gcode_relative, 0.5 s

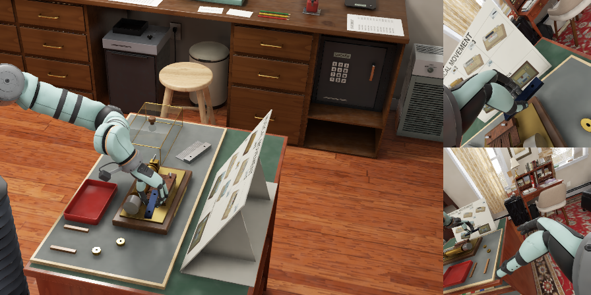R 412 -135 1013, -5 91 -41, 99 1 -11, 81, tips 13 -10 103, 18 89 104, 3 90 105. L 562 309 927, -1 0 -100, -88 -48 1, 14, tips 13 -26 104, 17 -53 105, 3 -52 106. Base. Camera 1328 -485 1894, -46 67 -58, 81 59 4

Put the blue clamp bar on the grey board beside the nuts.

T2 G91 G1 X28.9 Y-63.4 Z-63.3 A0.0 B-0.5 C3.9 S0.1
